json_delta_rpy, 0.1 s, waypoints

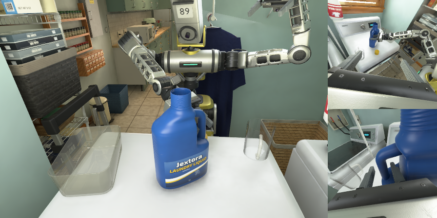R 656 51 1144, 69 64 -34, 68 -73 0, 44. L 272 285 1420, 62 -63 -47, -71 -70 0, 110. Camera 1144 30 1453, -87 -16 -46, -15 99 -5

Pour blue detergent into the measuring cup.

{"right": {"position": {"x": 2.8, "y": 2.2, "z": -1.8}, "rotation": {"roll": -0.2, "pitch": -0.2, "yaw": 0.7}}, "left": {"position": {"x": -0.3, "y": -0.5, "z": -0.3}, "rotation": {"roll": 0.0, "pitch": -0.1, "yaw": -0.2}}}
